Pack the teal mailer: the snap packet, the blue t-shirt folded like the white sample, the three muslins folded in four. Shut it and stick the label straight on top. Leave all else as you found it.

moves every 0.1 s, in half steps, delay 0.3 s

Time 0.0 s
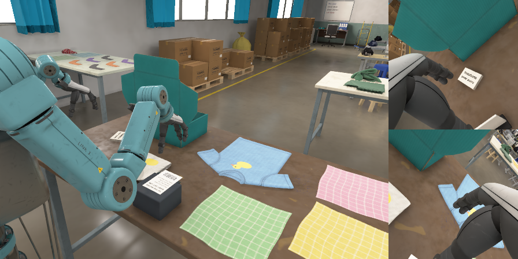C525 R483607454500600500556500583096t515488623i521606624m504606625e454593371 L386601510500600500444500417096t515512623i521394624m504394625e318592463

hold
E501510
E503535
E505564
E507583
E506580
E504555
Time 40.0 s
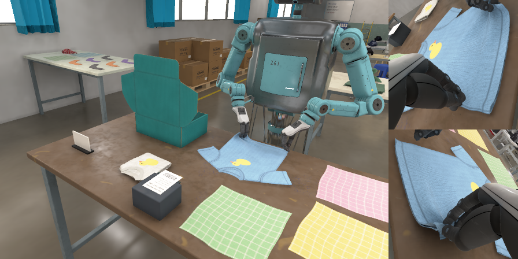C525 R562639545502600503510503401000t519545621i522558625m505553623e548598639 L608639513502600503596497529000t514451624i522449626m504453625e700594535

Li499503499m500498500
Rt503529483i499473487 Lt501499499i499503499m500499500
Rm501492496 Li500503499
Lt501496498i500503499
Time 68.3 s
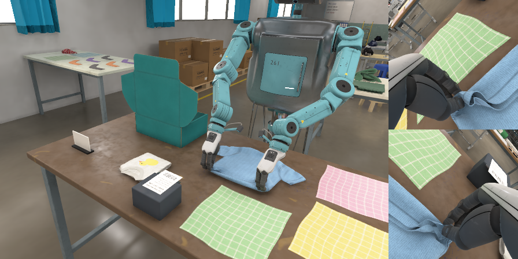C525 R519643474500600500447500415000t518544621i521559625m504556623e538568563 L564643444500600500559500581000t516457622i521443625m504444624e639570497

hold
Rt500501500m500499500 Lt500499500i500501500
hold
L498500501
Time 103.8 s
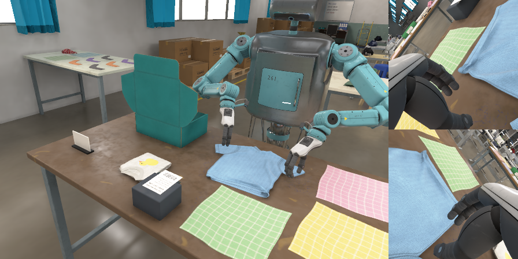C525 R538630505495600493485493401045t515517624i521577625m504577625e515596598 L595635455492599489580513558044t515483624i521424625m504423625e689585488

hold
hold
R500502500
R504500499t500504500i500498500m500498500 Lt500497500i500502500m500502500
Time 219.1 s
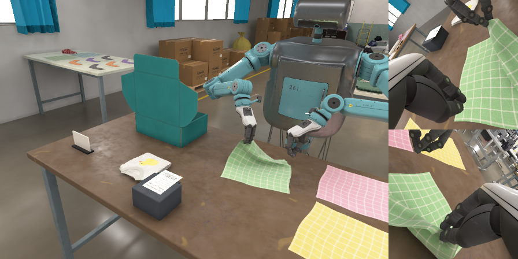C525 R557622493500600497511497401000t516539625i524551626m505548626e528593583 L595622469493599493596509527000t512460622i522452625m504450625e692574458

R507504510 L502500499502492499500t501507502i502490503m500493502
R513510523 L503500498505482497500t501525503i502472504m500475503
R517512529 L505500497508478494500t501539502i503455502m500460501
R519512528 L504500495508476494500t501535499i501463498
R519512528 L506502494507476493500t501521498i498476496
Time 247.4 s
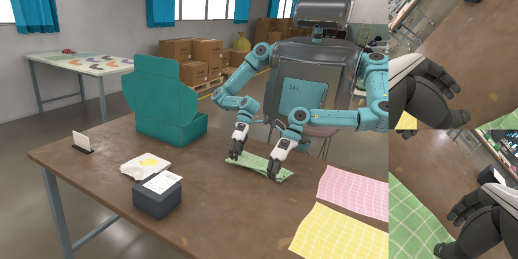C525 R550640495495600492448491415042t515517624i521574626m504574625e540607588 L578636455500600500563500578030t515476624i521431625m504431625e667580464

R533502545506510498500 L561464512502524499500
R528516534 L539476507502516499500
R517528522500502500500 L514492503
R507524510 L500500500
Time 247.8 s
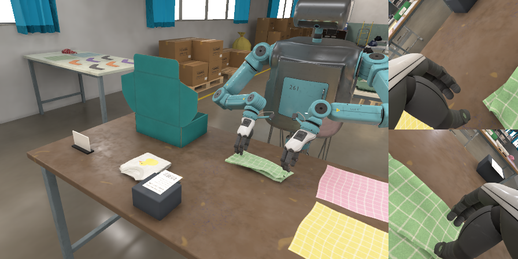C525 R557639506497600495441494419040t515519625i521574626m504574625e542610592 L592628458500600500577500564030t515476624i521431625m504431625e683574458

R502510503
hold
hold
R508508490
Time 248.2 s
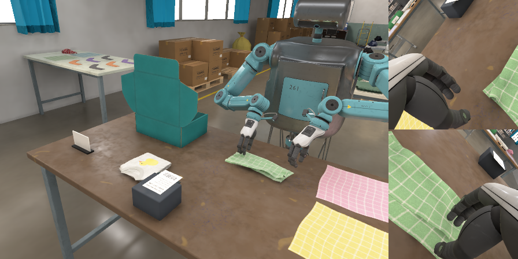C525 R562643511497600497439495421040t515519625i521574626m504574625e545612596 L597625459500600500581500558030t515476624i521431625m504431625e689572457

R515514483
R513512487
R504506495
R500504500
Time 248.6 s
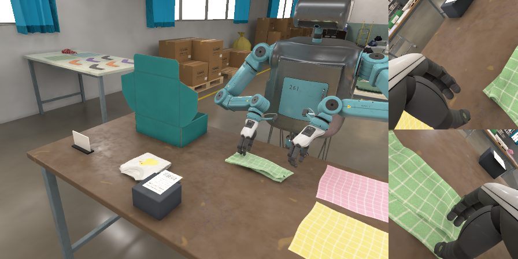C525 R562644510497600497439496421040t515519625i521574626m504574625e545613595 L597625459500600501581500558030t515476624i521431625m504431625e689572457

R500504500t500503500i500497500m500497500
R501504502t500509500i500491500m500491500
R503502505t500512500i500487500m500488500
R504502507498500501500t500512500i500492500m500489500
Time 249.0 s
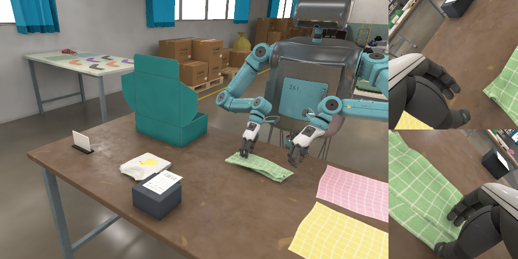C525 R564646509497600497439496421040t515519625i521574626m504574625e547614594 L597625459500600501581499559030t515476624i521431625m504431625e689572457

R504502507t500505500i500494500m500494500
R503502505498500501500t500504500
R503502505498500501500t500503499i500495499m500498499
R504502507497500502500t501509497i500492497m500496498
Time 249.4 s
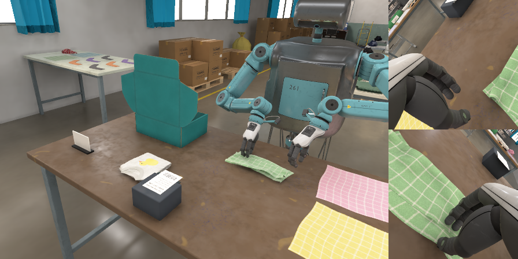C525 R564646509497600496439495421019t515529625i521563626m504563626e547614595 L597625459500600501581500559030t515476624i521431625m504431625e689572457

R504502507t501512496i500490497m500494498
R503500505498500504500t501508497i500494498m500496499
R503500505497500502500t500504499
Rt499492503i500507502m500505502
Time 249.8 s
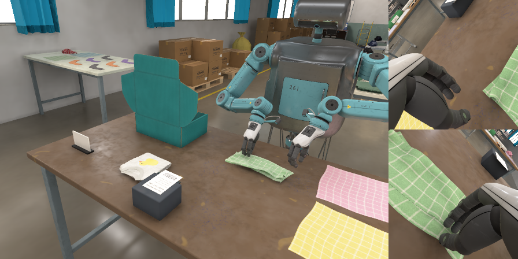C525 R565646511496600495439493421009t515535624i521558625m504559625e548614596 L597625459500600501581499559030t515476624i521431625m504431625e689572457

R501500502498500501500
Rm500504501
hold
Rt500497501
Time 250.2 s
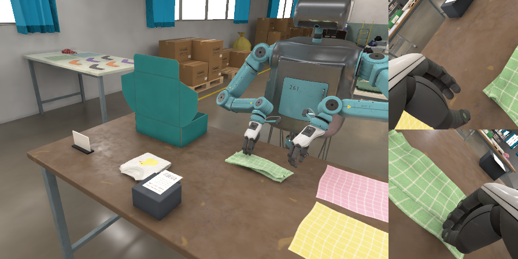C525 R566646511495600493439491421000t516540622i521554624m504556624e548614598 L597625459500600501581499559030t515476624i521431625m504431625e689572457

R497500499502500499500t500492501i500505500m500504500
R498496497503500498500t500485500i500510500m500509500
R498494497505500497500t500479499i500514500m500513500
R497494495
R496498493503500498500t500495500m500506500
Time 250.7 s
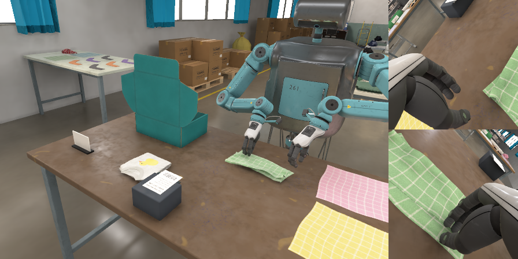C525 R566646511494600493439491421012t515534624i521560625m504561625e548614597 L597625459500600501581500559030t515476624i521431625m504431625e689572457

R496500493t500502500
R497500495502500499500t500504501
R497500495502500499500
R497500495e493494493
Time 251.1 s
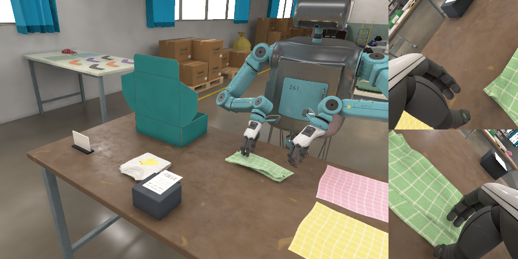C525 R565645511496600496439494421044t515515624i521574625m504573625e547614595 L597625459500600501581499559030t515476624i521431625m504431625e689572457

R497500495502500499500
R495500496503500498500
R497500495
R498500497
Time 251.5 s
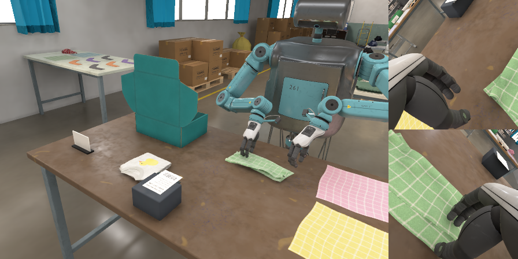C525 R565645510497600497439496421041t515519624i521574625m504574625e547614594 L597625459500600501581500559030t515476624i521431625m504431625e689572457

R499502498
R499506498
R500508500502500499500
R501506502t500505500i500496500m500496500
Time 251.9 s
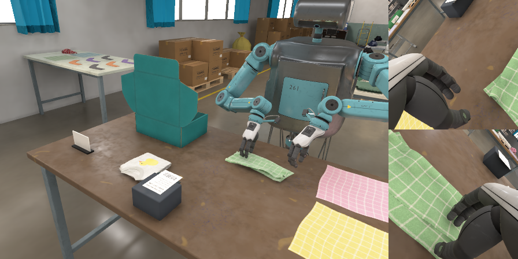C525 R564645509498600499439498421040t515519625i521574625m504574625e546613593 L597625459500600501581499559030t515476624i521431625m504431625e689572457

R502504503t500510500i500490500m500490500
R503504505t500512500i500489500m500488500
R503504505t500506500i500494500m500495500
R504504507498500501500t501507498i500497499m500499499
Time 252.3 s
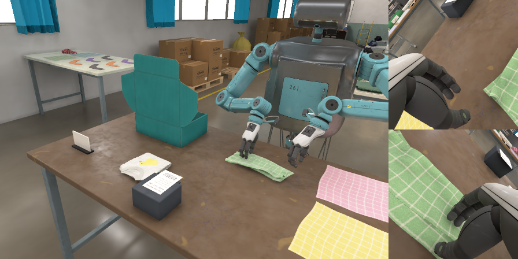C525 R564646509499600499439498421039t515520625i521574625m504574625e546613593 L597625459500600501581499559030t515476624i521431625m504431625e689572457

R503504508t501512497i500493498m500497499
R503502508t502515495i499491497m500495498
R503502505
R503500505498500501500t501507498i500495499m500497499
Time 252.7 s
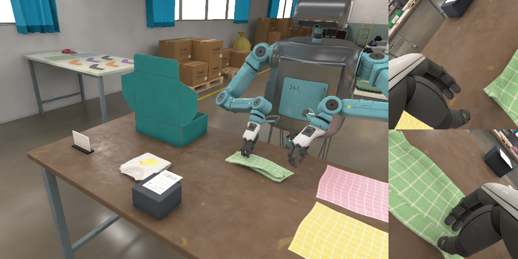C525 R565646510498600499439498421020t515530624i521564625m504564625e547613594 L597625459500600501581499559030t515476624i521431625m504431625e689572457

R503500505
R503500505498500501500
Rt500505499i500496499m500498500
Ri499495499m500497500
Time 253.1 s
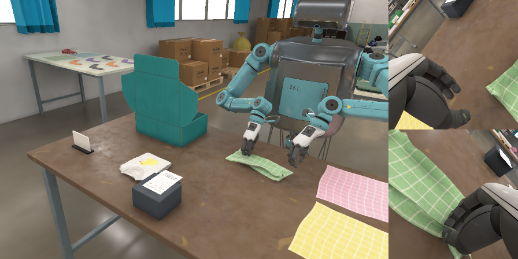C525 R565647511498600498439497421001t516542621i520557623m504560623e547614595 L597625459500600501581499559030t515476624i521431625m504431625e689572457

hold
hold
Rt500503499i500496499
Rt500501500i500498499m500500501
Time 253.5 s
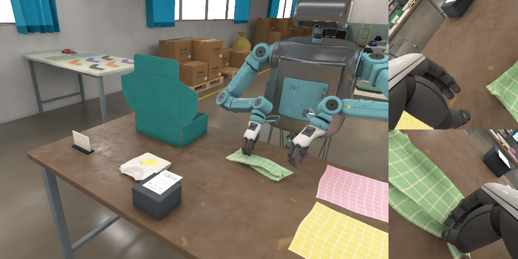C525 R566647511498600497439496421000t516542622i521557624m504558624e547614596 L597625459500600501581500559030t515476624i521431625m504431625e689572457

R499502498t499492502i501506501m500507502
R498500497502500499500t499481502i501516501m500515501
R497500495t499477502i500519501m500517500
R496502493t500480501i500515501m500516500
R497502495t500484500i500507500m500507500
R497502495502500499500t500488500
R497502495m500499500
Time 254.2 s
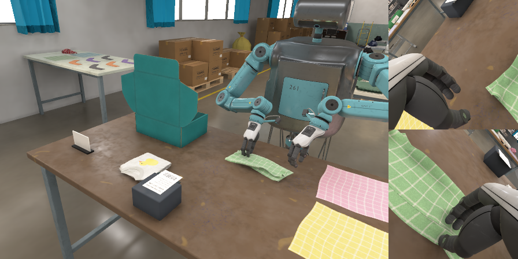C525 R565646511498600498439497421027t515527624i521569625m504570625e547614595 L597625459500600501581499559030t515476624i521431625m504431625e689572457

R497502495
R497502495t500499500m500500501
R497502495t501510500i500496500m500499500
R497502495t501518499i500492499m500497499
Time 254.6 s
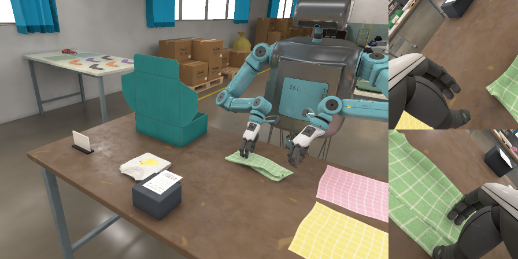C525 R565646510499600499439498421049t515513624i521576625m504577625e547613594 L597625459500600501581499559030t515476624i521431625m504431625e689572457

R495490496t501520498i500490499m500496499
R494464499m500496499
R486448507500500500500t499492501i500506501m500502501
R472456519502496499500i500509501m500504501
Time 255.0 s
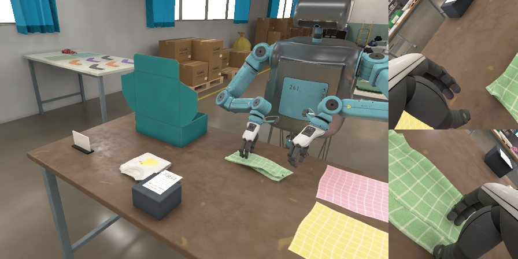C525 R564646509499600499439498421041t515518624i521573625m504575625e547613593 L597625459500600501581500559030t515476624i521431625m504431625e689572457

R460472527502492499500
R457478529503490498500e458466538
R465482524503492498500
R481488511
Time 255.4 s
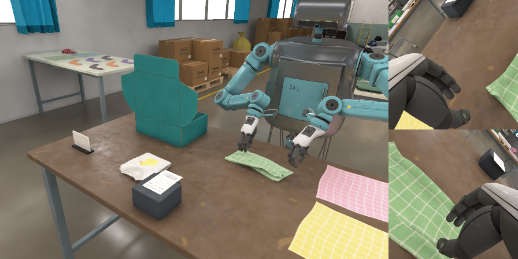C525 R561638510499600499440499420037t515522624i521573625m504575625e543611593 L597625459500600501581500559030t515476624i521431625m504431625e689572457

hold
R500500500
hold
R502500496500494500500t501495500i500505500m500504500 L503498501t500506500i500494500m500494500
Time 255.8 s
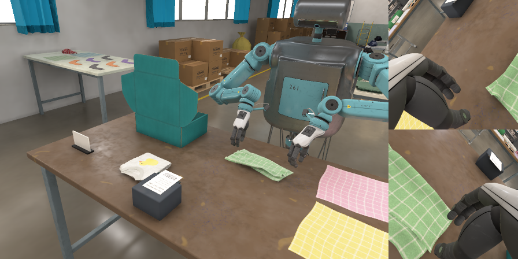C525 R554635515500600501444501417043t514518624i521576625m504576625e537606599 L597625459500600501581500559030t515476624i521431625m504431625e689572457

R508500490500480500500t501489500i500511500m500510500 L513498501500498500500t500511500i500489500m500489500
R512500485500470500500t500487500i500513500m500512500 L520496501t500514500i500486500m500486500
R513500484498466501500t500491500i500509500 L522496500500498500500
R513500484499466498500 L522496500500498500500
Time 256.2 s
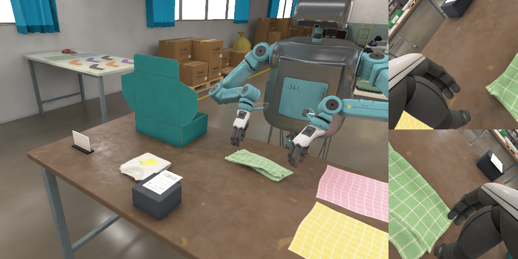C525 R554634514500600501447501415048t515516624i521578625m504578625e537605599 L597624459500600501581499559035t515478624i521428625m504428625e689572457

R513500484499466498500 L521496503500498500500
R512500482500466500500 L520496501500498500500
R512500482500468500500 L520496501500498500500
R512500482499468498500 L522496500
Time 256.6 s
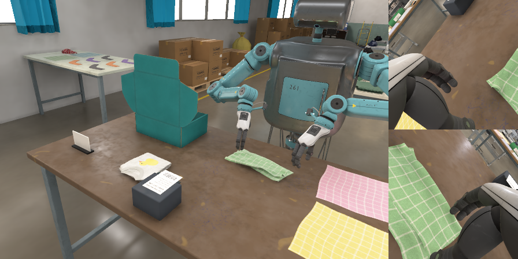C525 R557634511500600501470501405069t515505624i521589625m504589625e534603599 L602624459500600501580500560059t515490624i521416625m504416625e693572457

R513500484499466498500 L523496502500498500500
R513498484500466500500 L522496500
R513500484500466500500 L520496501500498500500
R514500481500466500500 L522496500500496500500
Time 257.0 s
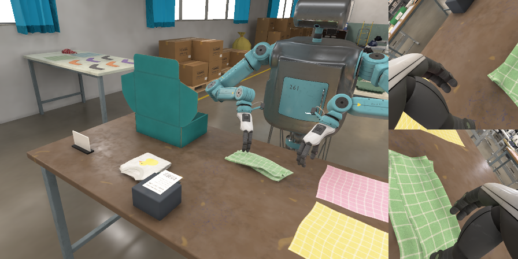C525 R560635507500600500494500400070t515505624i521589625m504589625e532601597 L607623459500600500579500561060t515490624i521416625m504416625e697571458

R514500481499468498500 L521496503
R513498484499468498500 L522496500
R513500484500466500500 L520496501500498500500
R512500482500466500500 L520496501
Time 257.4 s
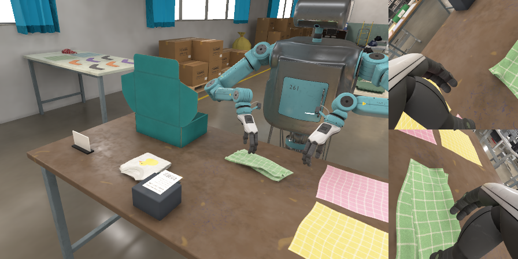C525 R562634503500600500519500402070t515505624i521589625m504589625e530598594 L611622459500600500578500563060t515490624i521416625m504416625e702571458

R513500484500468500500 L521496503500498500500
R513500484500468500500 L523496502
R513498484499466498500 L523496502502498499500
R513500484499466498500 L522496500502498499500
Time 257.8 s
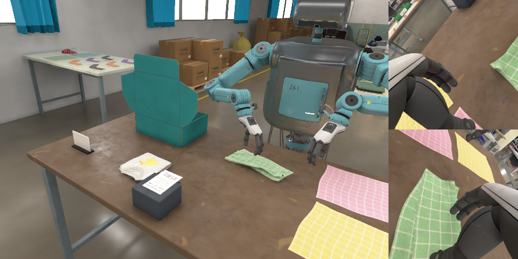C525 R565634500500600500542500409070t515505624i521589625m504589625e529596588 L615621460500600500577500564060t515490624i521416625m504416625e706570459

R512500482500466500500 L520496501500498500500
R514508481500472500500 L516496502500498500500
R513524479 L509498499
R513540479
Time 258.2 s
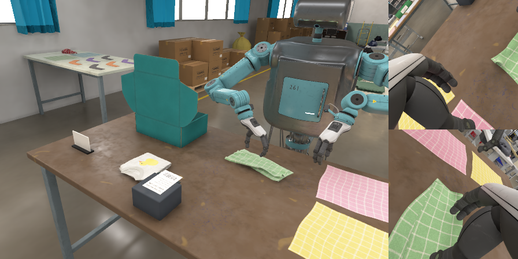C525 R568634497501600500563499423070t515505624i521589625m504589625e530595582 L620620460500600501576500565060t515490624i521416625m504416625e711569460

R513544479
R511534481
R506518491
hold
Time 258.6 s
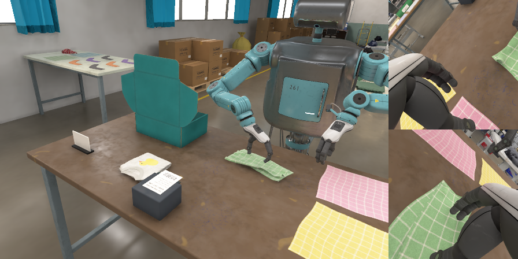C525 R571640492501600500570500429070t515505624i521589625m504589625e532596576 L622620460500600501576500565060t515490624i521416625m504416625e713568460

hold
hold
hold
R497508502
